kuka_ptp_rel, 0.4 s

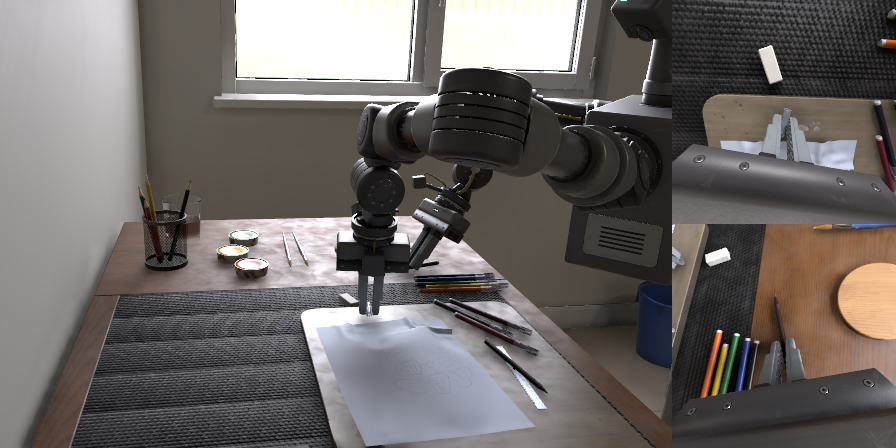R joints 97 -15 -96 102 -60 -24 -37, 402 220 20, 28 51 -82, 87 -49 0, 7. L joints -18 109 14 130 -68 12 -99, 353 467 30, 6 -9 -99, -83 -56 0, 9. Torso joints 519. Camera -127 1285 469, 53 -79 -31, -82 -57 4

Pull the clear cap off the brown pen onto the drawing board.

R: PTP_REL {A1 -0.52, A2 0.01, A3 -0.42, A4 -0.31, A5 0.41, A6 -0.30, A7 -0.53}
R: GRIP(0.2)
L: PTP_REL {A1 -0.93, A2 0.05, A3 -0.05, A4 -0.28, A5 0.63, A6 -0.54, A7 -0.22}
L: GRIP(0.3)
